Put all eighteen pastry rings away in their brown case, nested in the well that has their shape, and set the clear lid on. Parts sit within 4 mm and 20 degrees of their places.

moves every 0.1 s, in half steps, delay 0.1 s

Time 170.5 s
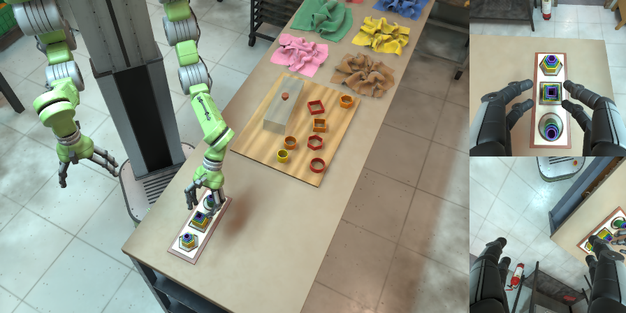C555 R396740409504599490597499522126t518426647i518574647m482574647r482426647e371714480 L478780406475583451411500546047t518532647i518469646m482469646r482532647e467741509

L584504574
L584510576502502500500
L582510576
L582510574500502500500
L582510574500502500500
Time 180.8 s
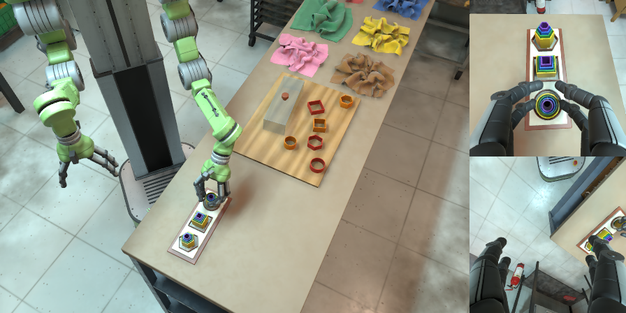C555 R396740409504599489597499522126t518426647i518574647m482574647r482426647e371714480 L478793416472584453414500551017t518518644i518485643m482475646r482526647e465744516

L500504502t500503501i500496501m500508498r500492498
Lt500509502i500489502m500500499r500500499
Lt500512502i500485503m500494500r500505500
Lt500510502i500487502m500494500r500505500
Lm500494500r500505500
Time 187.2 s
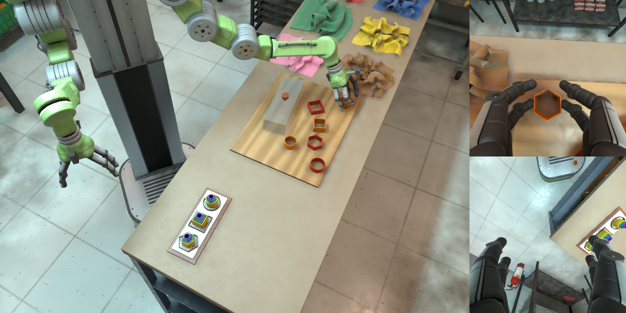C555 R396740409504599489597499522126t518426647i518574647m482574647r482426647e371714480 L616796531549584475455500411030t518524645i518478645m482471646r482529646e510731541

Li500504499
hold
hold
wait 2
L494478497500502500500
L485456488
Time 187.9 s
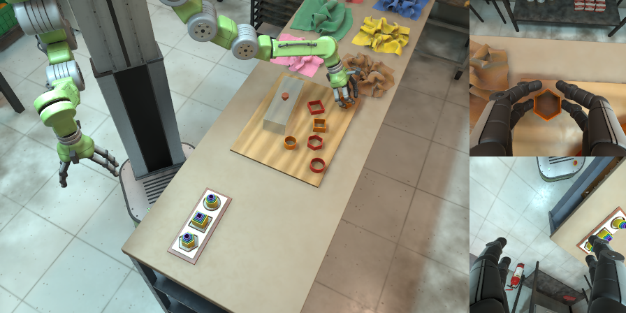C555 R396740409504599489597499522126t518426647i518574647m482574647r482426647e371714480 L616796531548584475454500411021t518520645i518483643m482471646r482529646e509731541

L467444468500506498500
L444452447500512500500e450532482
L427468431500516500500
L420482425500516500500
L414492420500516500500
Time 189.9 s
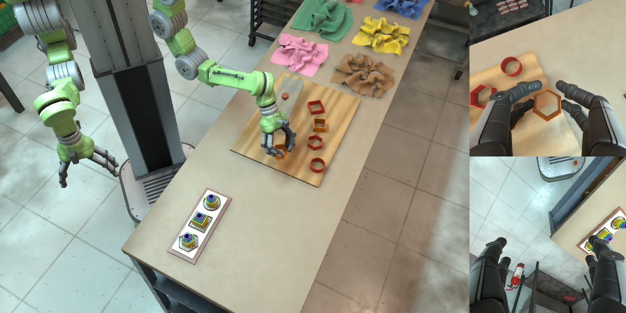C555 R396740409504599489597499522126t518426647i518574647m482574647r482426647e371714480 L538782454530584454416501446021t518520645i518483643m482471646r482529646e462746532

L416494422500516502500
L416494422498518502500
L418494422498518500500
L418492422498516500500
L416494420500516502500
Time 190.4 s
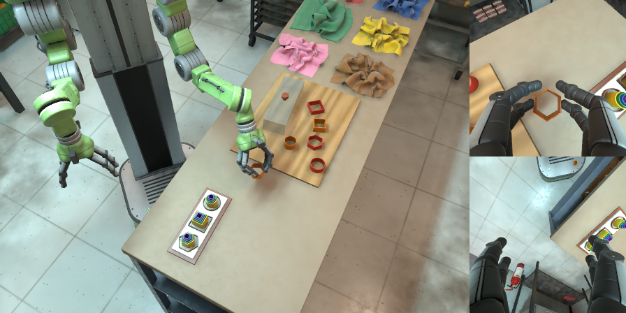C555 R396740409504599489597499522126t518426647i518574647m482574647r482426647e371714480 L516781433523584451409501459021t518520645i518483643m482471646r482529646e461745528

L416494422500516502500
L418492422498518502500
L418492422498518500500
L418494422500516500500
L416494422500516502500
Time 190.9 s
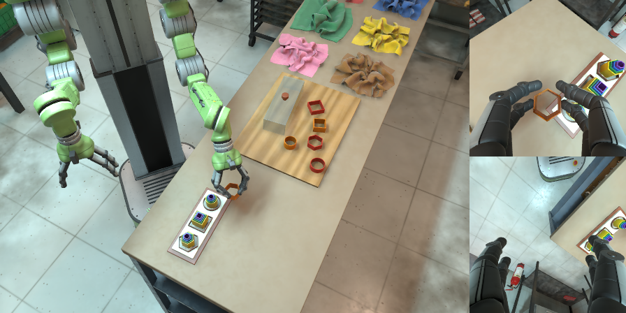C555 R396740409504599489597499522126t518426647i518574647m482574647r482426647e371714480 L495780412516584448404501472021t518520645i518483643m482471646r482529646e462743517

L416494422498518502500
L416492422498518502500
L418492422500516500500
L420494423500516500500
L426498429498516502500
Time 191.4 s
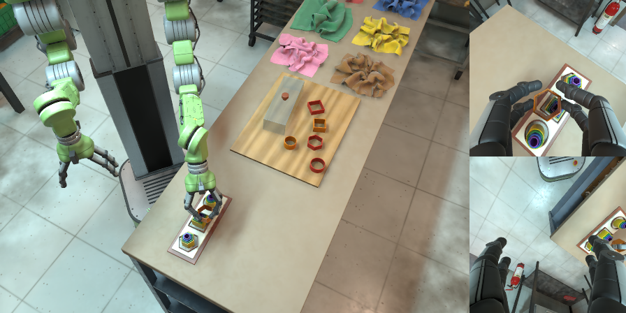C555 R396740409504599489597499522126t518426647i518574647m482574647r482426647e371714480 L473778391508584447401501487021t518520645i518483643m482471646r482529646e460738501

L434500440498514502500
L451506456500510500500
L467512472500506500500
L485512488
L496506498498502502500
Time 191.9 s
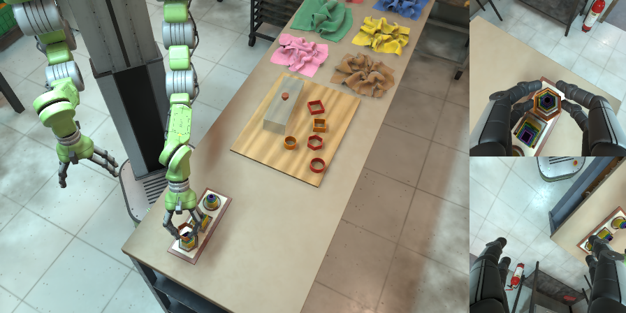C555 R396740409504599489597499522126t518426647i518574647m482574647r482426647e371714480 L462781380504584446400500494021t518520645i518483643m482471646r482529646e457734491

hold
L502500504
hold
hold
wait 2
L502498502
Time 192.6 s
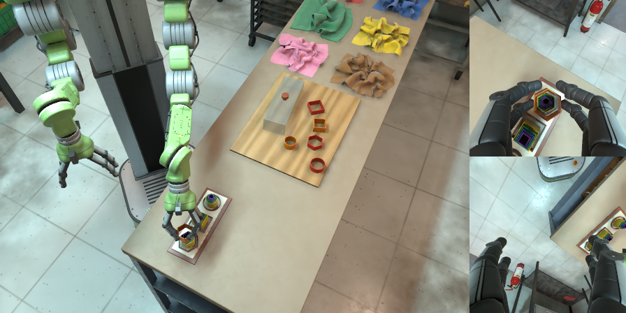C555 R396740409504599489597499522126t518426647i518574647m482574647r482426647e371714480 L462781380503584446400500495021t518520645i518483643m482471646r482529646e457734492

L504498502
hold
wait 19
L502512502
L504522502500498500500
L502524502
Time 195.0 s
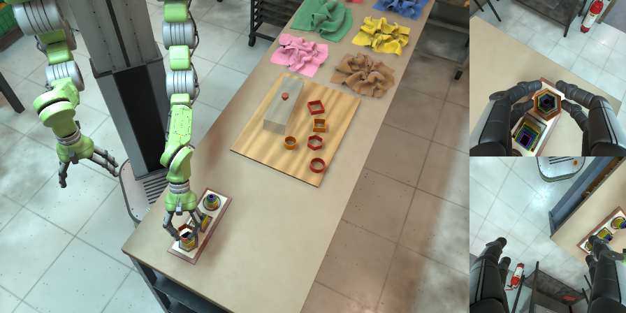C555 R396740409504599489597499522126t518426647i518574647m482574647r482426647e371714480 L462783380503584446400500495021t518520645i518483643m482471646r482529646e457735492

L500516502
L500516502
L500516502
L502522502
L500528502
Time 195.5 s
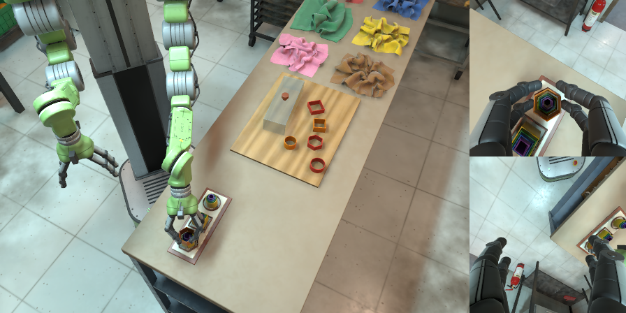C555 R396740409504599489597499522126t518426647i518574647m482574647r482426647e371714480 L462788380503584446400500494021t518520645i518483643m482471646r482529646e457735492

L500530504
L500526502
L502520502
L502510502
L500504502t500504500i500495501m500508498r500492498
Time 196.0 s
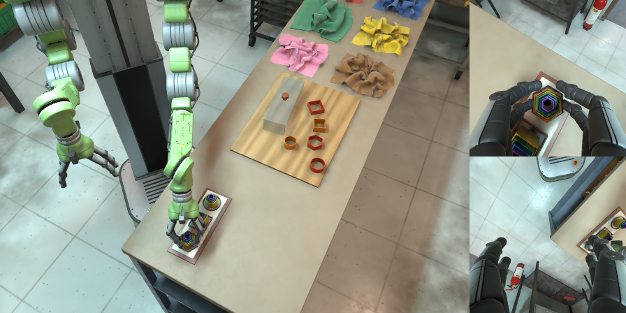C555 R396740409504599489597499522126t518426647i518574647m482574647r482426647e371714480 L463795380503584446400500494021t518520645i518483643m482471646r482529646e457736491

Lt500510502i500488503m500500499r500500499
L500500504t500514502i500483503m500495500r500505500
Li500486502m500494500r500506500
Lr500506501
Lt500502500r500503500
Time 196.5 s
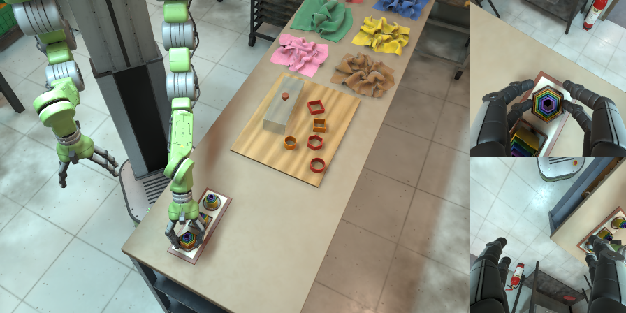C555 R396740409504599489597499522126t518426647i518574647m482574647r482426647e371714480 L462795380503584446400500494050t518534647i518467647m482466646r482534646e457736491

Lm500499500
Lr500499500
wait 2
L500476502
L504450504
L514430516e505504511
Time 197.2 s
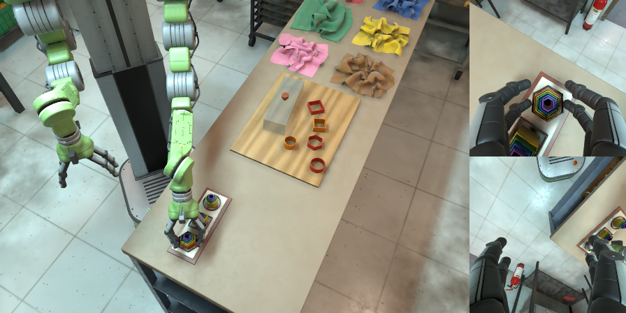C555 R396740409504599490597499522126t518426647i518574647m482574647r482426647e371714480 L463791380503584445400500494053t518535647i518465647m482465646r482535647e457736492

L531430532
L552444552500502500500
L569466568502504500500
L578488579502504500500
L583500582500504500500
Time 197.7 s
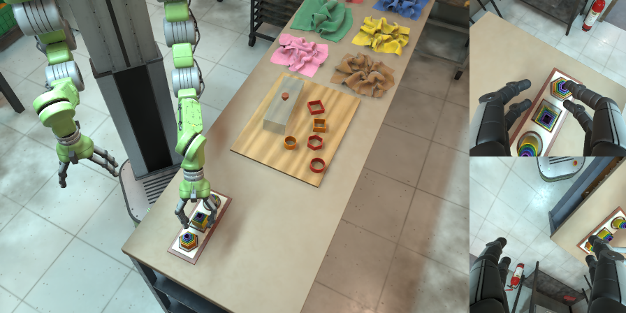C555 R396740409504599490597498522126t518426647i518574647m482574647r482426647e371714480 L476779394502584446400500496053t518535647i518465647m482465646r482535647e461739503

L583508582
L581508582500502498500
L579506581500504498500
L579506581
L582506580502504500500
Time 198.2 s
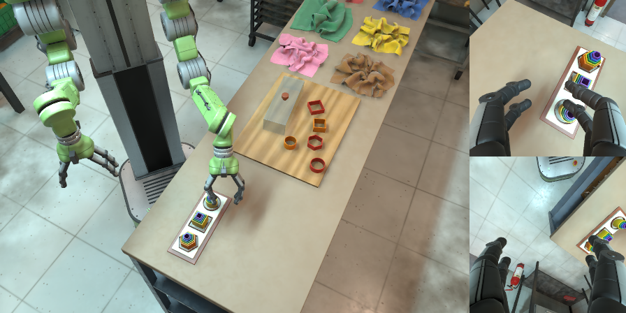C555 R396740409504599490597499522126t518426647i518574647m482574647r482426647e371714480 L497781414501584445400500499053t518535647i518465647m482465646r482535647e464743518

L582506580
L580506579500502500500
L579506581500502500500e509510523
L579506581500504498500
L580506579
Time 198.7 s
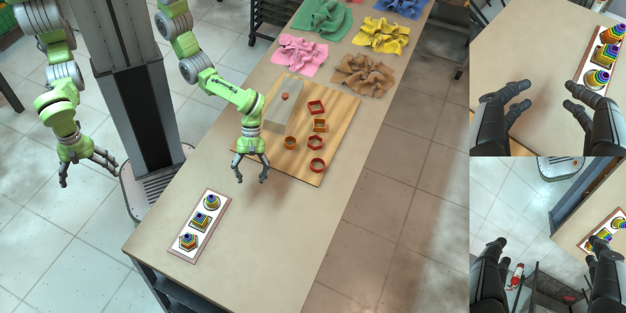C555 R396740409504599489597499522126t518426647i518574647m482574647r482426647e371714480 L518782435499584445400500502053t518535647i518465647m482465646r482535647e467745525

L579508581502502500500
L579506581502504500500
L580506579
L580506579500502498500
L579506581502502500500
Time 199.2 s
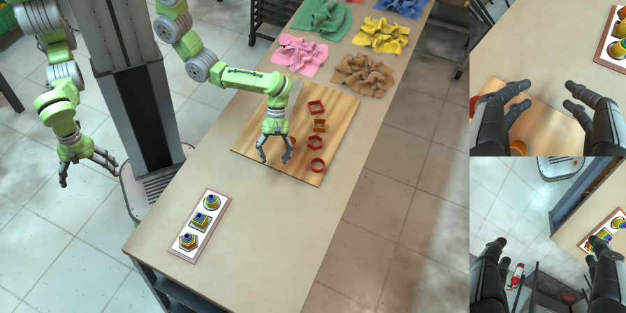C555 R396740409504599489597499522126t518426647i518574647m482574647r482426647e371714480 L538784456497584445400500505053t518535647i518465647m482465646r482535647e473744527

L579506581502504500500
L580506579
L578506579500502498500
L578504579500504498500
L578504579
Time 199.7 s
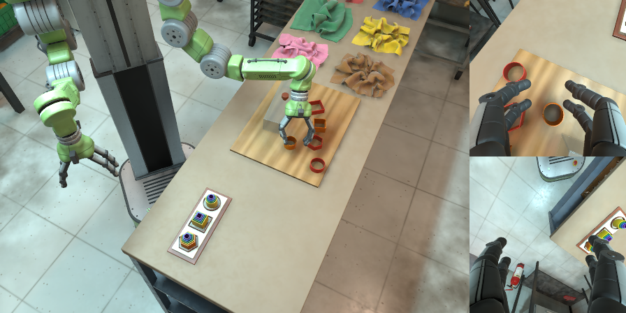C555 R396740409504599489597499522126t518426647i518574647m482574647r482426647e371714480 L559786476495583445400500508053t518535647i518465647m482465646r482535647e487740529

L579504581502502498500
L578504579502502498500
L570506574502504498500
L561508565
L545512547
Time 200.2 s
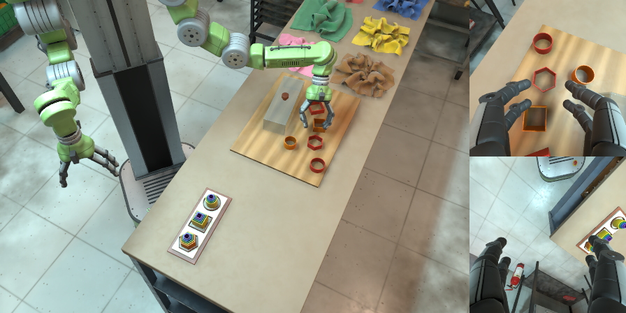C555 R396740409504599489597499522126t518426647i518574647m482574647r482426647e371714480 L578789496493584446401500512053t518535647i518465647m482465646r482535647e505732534

L529514531
L512512515
L501506506
L498500500500500500500
hold
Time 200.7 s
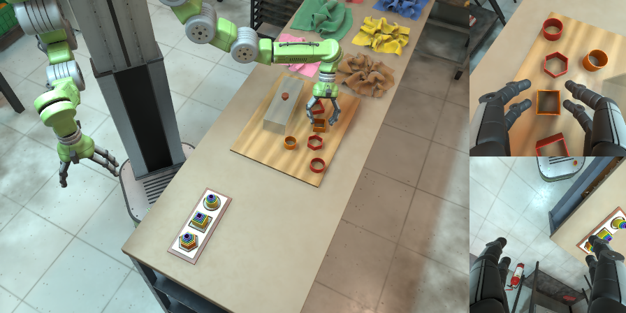C555 R396740409504599489597499522126t518426647i518574647m482574647r482426647e371714480 L583791500494584446401500511053t518535647i518465647m482465646r482535647e510730536

L498498500
hold
hold
hold
L496496502
L494496499
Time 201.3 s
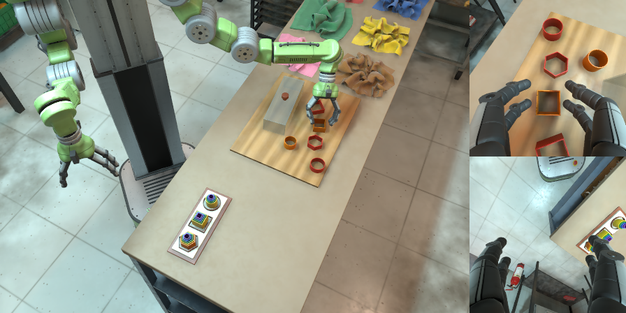C555 R396740409504599489597499522126t518426647i518574647m482574647r482426647e371714480 L583791500494584446401500511053t518535647i518465647m482465646r482535647e510730536

hold
hold
hold
L496516500
L494532497500502498500t500497500i500503500m500502500r500497500
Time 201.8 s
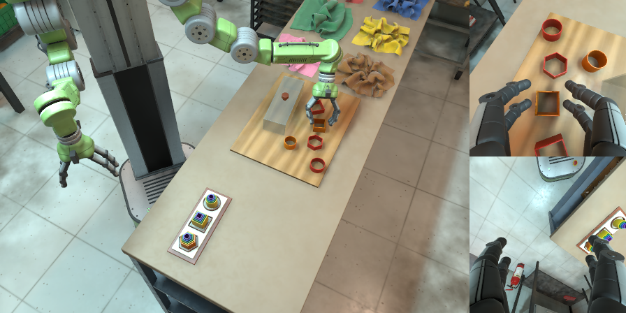C555 R396740409504599489597499522126t518426647i518574647m482574647r482426647e371714480 L582792499494584446401500511053t518535647i518465647m482465646r482535647e510730535

L494528497t500492500i500508500m500508500r500492500
L496512500t500488500i500512500m500512500r500488500
L498502502t500493500i500511500m500511500r500489500
Lt500495500i500505500m500499500r500500499
Lt500499499i500501499m500503499r500496498
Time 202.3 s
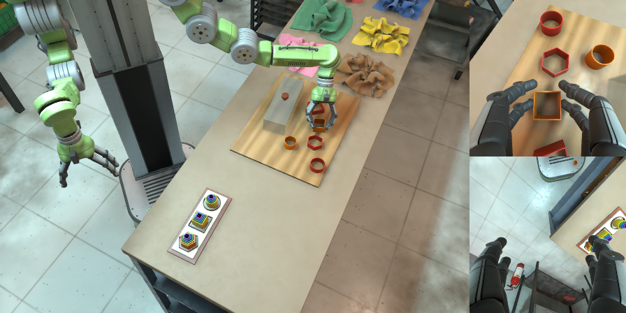C555 R396740409504599489597499522126t518426647i518574647m482574647r482426647e371714480 L582796499494584446401501512031t518524647i518477647m482470647r482529647e510731535

Lt500495499i500505498m500509498r500490497
Lt500493498i500510497m500515497r500485497
Lt500493498i500511497m500516497r500484497
Li500507498m500515496r500484496
L496494500
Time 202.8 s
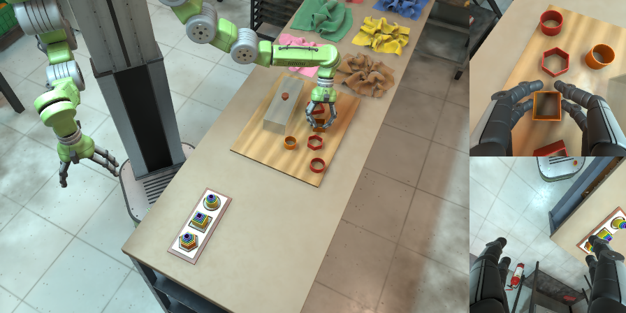C555 R396740409504599489597499522126t518426647i518574647m482574647r482426647e371714480 L582797499494584446401500512013t518516644i518487643m482470647r482528647e510731535

L494476497
L489456493
L468446476500502500500e471516491
L445446455500506500500
L426460439500508502500
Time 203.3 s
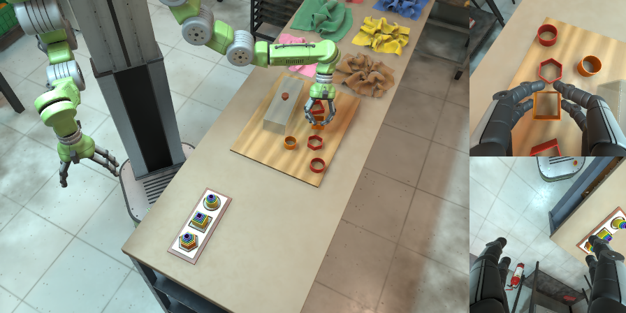C555 R396740409504599489597499522126t518426647i518574647m482574647r482426647e371714480 L576787494493584446401501514012t518515644i518488643m482470646r482528647e503734533

L418476428500508502500
L414488424498508502500
L414492424498508502500
L414492426498508502500
L414492426500508500500
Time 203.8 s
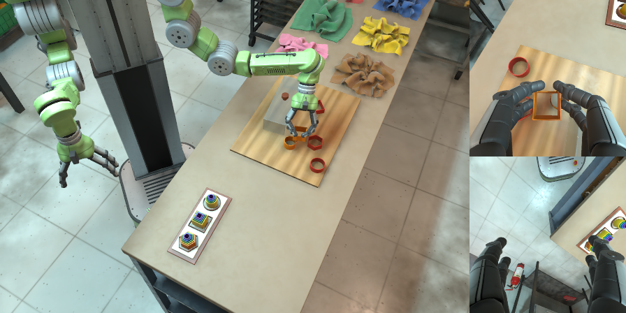C555 R396740409504599489597499522126t518426647i518574647m482574647r482426647e371714480 L555783475489584447402500520012t518515644i518488643m482470646r482528647e488739528

L414492426500508500500
L414492426498508502500e457516489
L414494426498508502500e461514490
L414494426498510502500e465508490
L416492426498510500500e469504488
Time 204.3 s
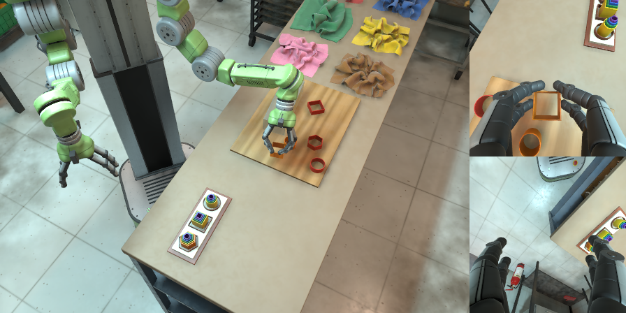C555 R396740409504599489597499522126t518426647i518574647m482574647r482426647e371714480 L533782455486584448404500527012t518515644i518488643m482470646r482528647e476742525

L416492428498508500500e473504489
L416492426500508500500e477504487
L414492426500508502500e482502484
L416490426498508502500e486500482
L416492428498508502500e488498481
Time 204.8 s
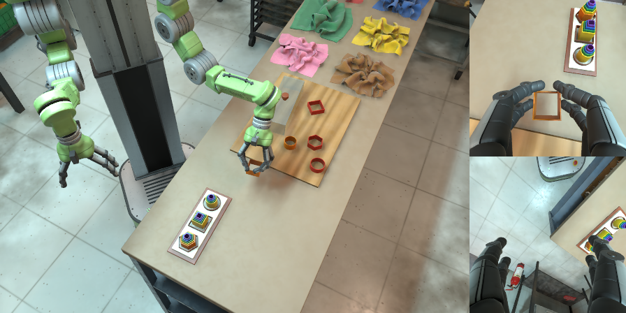C555 R396740409504599489597499522126t518426647i518574647m482574647r482426647e371714480 L511780436482584449406500534012t518515644i518488643m482470646r482528647e470743522

L416492428498508500500e491500475
L416492426498508500500
L416492426500508500500
L416492426500508502500
L416492426498508502500
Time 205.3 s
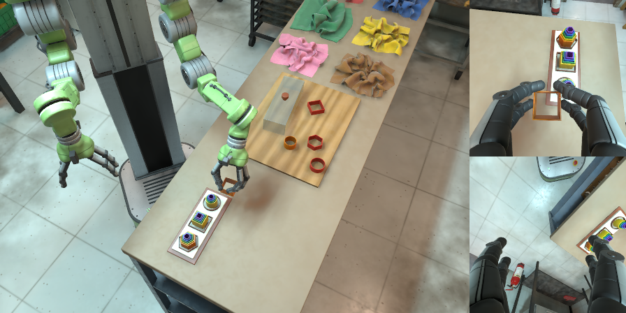C555 R396740409504599489597499522126t518426647i518574647m482574647r482426647e371714480 L490779416478584451408500540012t518515644i518488643m482470646r482528647e468742514

L418492428498508500500
L423496435498506500500
L432500442500506500500
L450508458
L469512474498502502500
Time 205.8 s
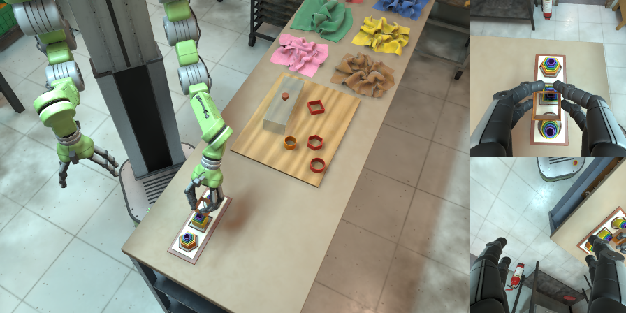C555 R396740409504599489597499522126t518426647i518574647m482574647r482426647e371714480 L472779400476584452411500545012t518515644i518488643m482470646r482528647e465739503

L485514490498502502500
L496508500
hold
hold
hold
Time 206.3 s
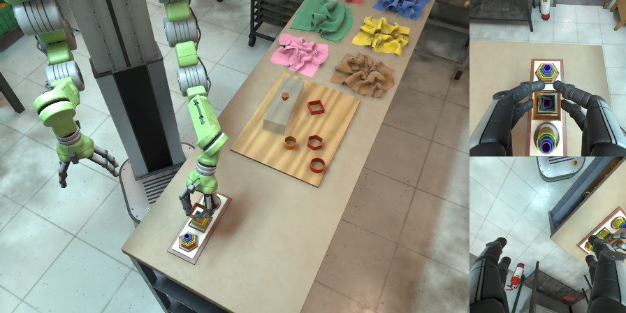C555 R396740409504599489597499522126t518426647i518574647m482574647r482426647e371714480 L469781398475584452411500546012t518515644i518488643m482470646r482528647e465739502

hold
hold
hold
L504500502
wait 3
L498512502
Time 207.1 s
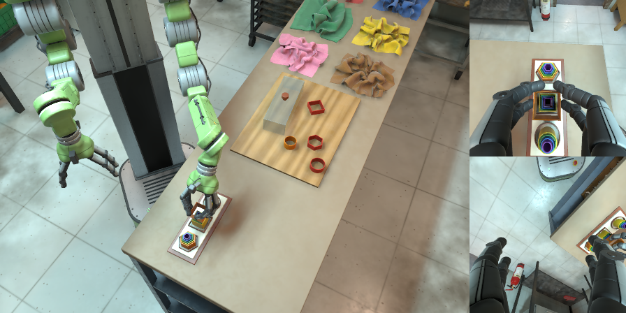C555 R396740409504599489597499522126t518426647i518574647m482574647r482426647e371714480 L470781398475584452411500546012t518515644i518488643m482470646r482528647e465739502

L496526500
L498530500
L500522500
L500524504500498500500
L500526502
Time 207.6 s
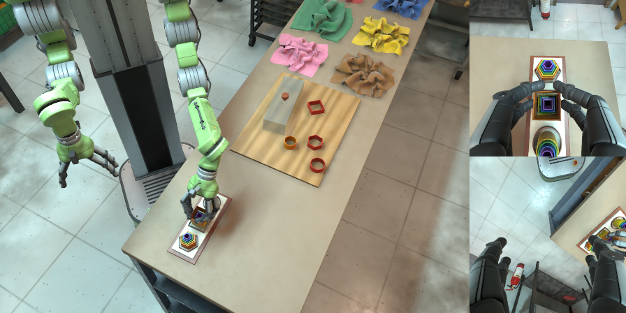C555 R396740409504599489597499522126t518426647i518574647m482574647r482426647e371714480 L470788398475584452411500546012t518515644i518488643m482470646r482528647e465740503

L500530502
L500528502
L498520502
L500510502r500485496
L500504502t500505501i500494502m500510498r500490498
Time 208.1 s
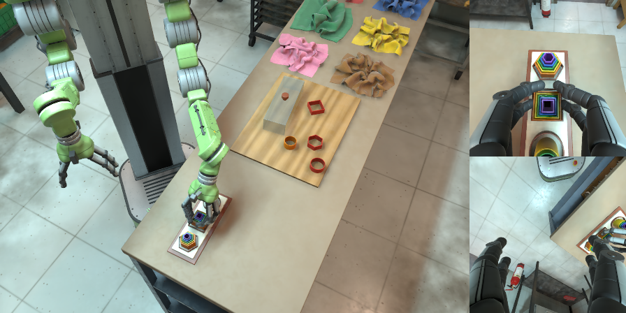C555 R396740409504599489597499522126t518426647i518574647m482574647r482426647e371714480 L470794398475584452411500545012t518515644i518488643m482470646r482528647e465741503

Lt500513502i500485503m500501499r500499499
Lt500518502i500479503m500495500r500506500
Lt500514502i500483502m500495500r500507500
Lt500508501m500495500r500506500
Lm500498500r500503500
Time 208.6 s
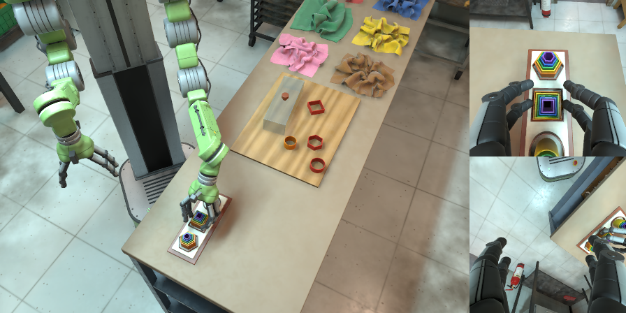C555 R396740409504599489597499522126t518426647i518574647m482574647r482426647e371714480 L470795398475584451411500545051t518534647i518467647m482466646r482535647e465741503

Li500498500
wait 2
L502476504
L507452509500498500500
L523438525500494500500
L543444545500490500500
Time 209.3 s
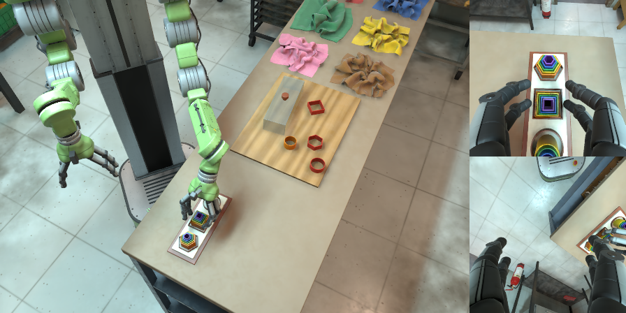C555 R396740409504599490597499522126t518426647i518574647m482574647r482426647e371714480 L471788399476584451410500545054t518535647i518465647m482465646r482535647e465741505

L561460563500486500500
L576480575500484500500
L581498582500482500500
L583506582500482500500e500518550
L583506582502482500500
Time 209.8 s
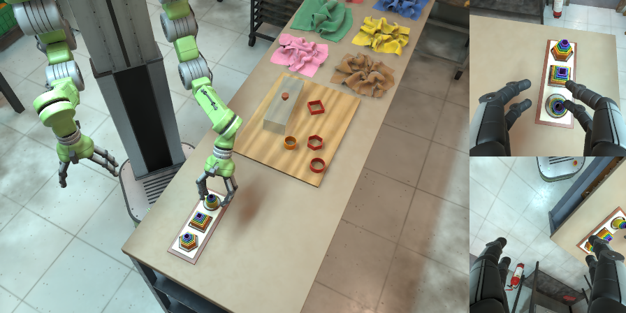C555 R396740409504599489597499522126t518426647i518574647m482574647r482426647e371714480 L488782416483583448405500532054t518535647i518465647m482465646r482535647e465743518

L581506582502482500500
L581506582500480498500
L581506582500480498500
L581506582500482500500
L581506582502482500500
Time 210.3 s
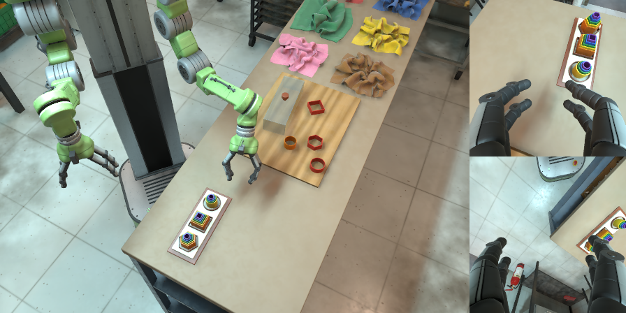C555 R396740409504599489597499522126t518426647i518574647m482574647r482426647e371714480 L510783437491584446401500516054t518535647i518465647m482465646r482535647e464745528

L583506582502482498500
L581506582502482498500
L581506582500480500500
L581506582500480500500
L581504582500482498500
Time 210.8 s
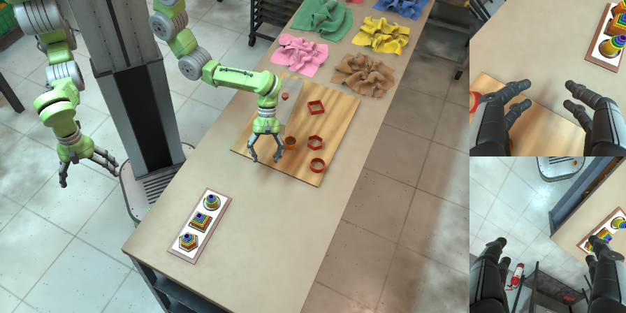C555 R396740409504599489597499522126t518426647i518574647m482574647r482426647e371714480 L531785457500583445400499500054t518535647i518465647m482465646r482535647e466745531

L581506582502482498500
L576510575502482498500
L565516564502484498500
L545522547502488500500
L527522529
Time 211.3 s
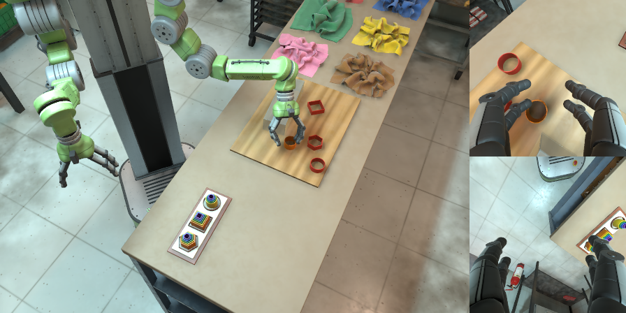C555 R396740409504599489597499522126t518426647i518574647m482574647r482426647e371714480 L551788476508584446401500485054t518535647i518465647m482465646r482535647e473744532

L513516514500496498500
L504508504500498498500
L498504502
hold
hold
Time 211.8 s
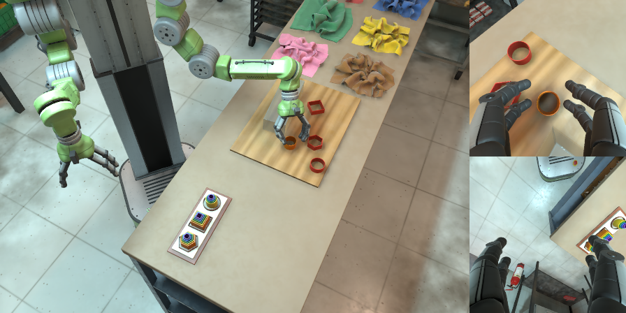C555 R396740409504599489597499522126t518426647i518574647m482574647r482426647e371714480 L553792479509584446401500483054t518535647i518465647m482465646r482535647e473745532

hold
hold
hold
L496496502
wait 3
L496518500
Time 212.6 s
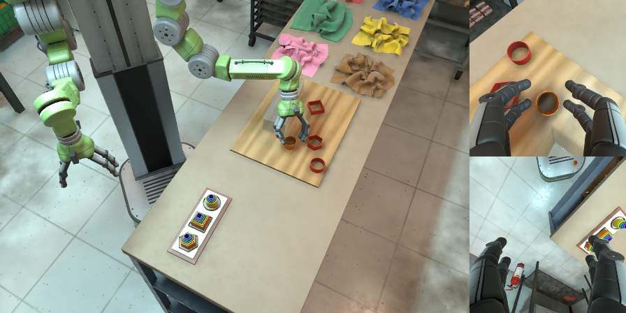C555 R396740409504599489597499522126t518426647i518574647m482574647r482426647e371714480 L553791479509584446401500483054t518535647i518465647m482465646r482535647e473745532

L496532500t500497500i500503500m500503500r500497500
L496528500t500491500i500508500m500508500r500492500
L498512500t500488500i500512500m500512500r500488500
Lt500496500i500507500m500508500r500492500
L498500502t500499499i500503499m500504499r500495499
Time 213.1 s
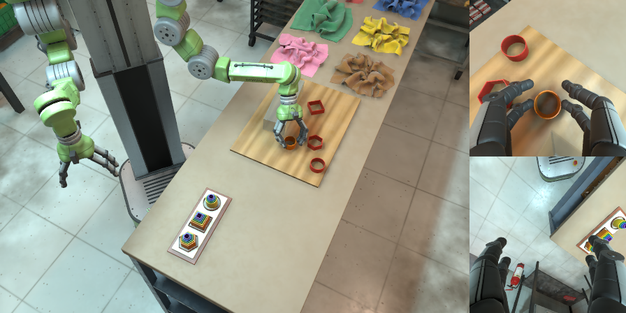C555 R396740409504599489597499522126t518426647i518574647m482574647r482426647e371714480 L553796478509584446401500483036t518525647i518474647m482470647r482530647e472746532

Lt500497498i500506498m500509497r500490497
Lt500493497i500509497m500513496r500487496
Lt500494498
Lt500497499
Li500501499
